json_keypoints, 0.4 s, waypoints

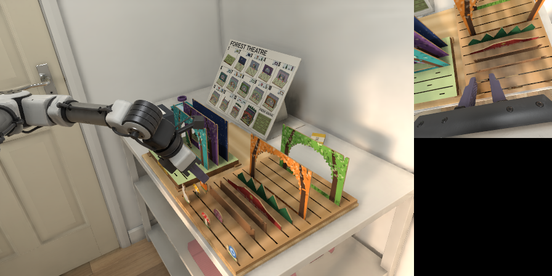R 672 76 117, 51 1 -86, 1 -100 -1, 26. Base. Camera 408 -507 591, 39 77 -50, 86 -50 -9
{"arm": {"points": [611.2, 75.0, 220.2, 671.8, 99.6, 117.0, 672.2, 53.3, 116.6]}, "base": [0.0, 0.0, 0.000]}

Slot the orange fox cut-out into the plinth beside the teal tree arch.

{"arm": {"points": [623.6, 161.1, 245.1, 684.4, 172.0, 141.8, 684.7, 152.0, 141.7]}, "base": [-0.3, -0.7, 0.000]}
